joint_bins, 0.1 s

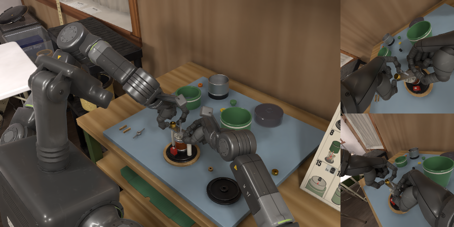R joints 85 52 -60 121 -80 47 -125, 433 -19 105, -37 73 -57, 89 46 1, 0, tips 19 40 105, 19 53 105, 7 44 65, -10 42 59, -22 40 53. L joints 135 21 -93 117 87 -98 111, 436 34 109, 0 0 -100, -95 -30 0, 1, tips 5 -36 106, 29 -60 108, 7 -44 70, -10 -41 63, -21 -40 56. Torso joints 150. Base. Camera -84 -587 745, 52 62 -59, 74 -67 -6

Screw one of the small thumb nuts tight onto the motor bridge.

128 128 128 128 128 128 128 1 128 128 128 128 128 128 128 128 128 128 128 128 128 128 128 128 128 128 128 128 128 128 19 132 129 128 124 126 128 128 128 128 128 128 128 128 128 128 128 128 128 128
